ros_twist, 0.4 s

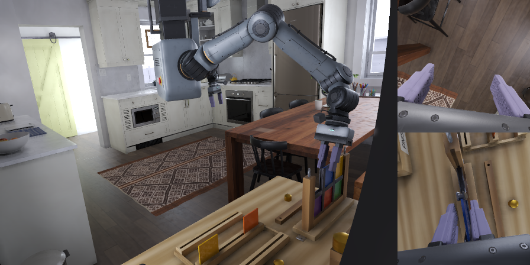R 287 -717 180, -36 -16 -92, -40 92 0, 24. L 347 388 219, 10 -9 -99, -79 -61 -2, 94. Base. Camera -281 -1336 520, 26 93 -26, 95 -29 -8

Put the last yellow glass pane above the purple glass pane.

right_twist: {linear: {x: -0.071, y: -0.009, z: 0.117}, angular: {x: -0.02, y: 0.04, z: 0.00}}
right_gripper: {position: 0.024}
left_twist: {linear: {x: 0.000, y: 0.000, z: 0.000}, angular: {x: 0.00, y: 0.00, z: 0.00}}
left_gripper: {position: 0.094}
cmd_vel: {linear: {x: 0.000, y: 0.000}, angular: {z: 0.000}}
